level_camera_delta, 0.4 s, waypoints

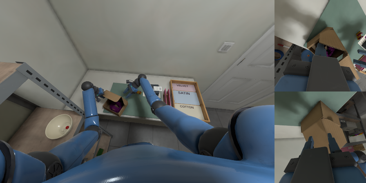R -106 726 472, -66 69 -30, 42 0 -91, 50. L -314 724 449, 17 96 22, 93 -23 28, 0. Base. Head -7 55. Camera 896, 0 82 57, 100 0 0

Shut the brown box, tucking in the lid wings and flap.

R525484488525490494478 L487475495 B500500500 E500500
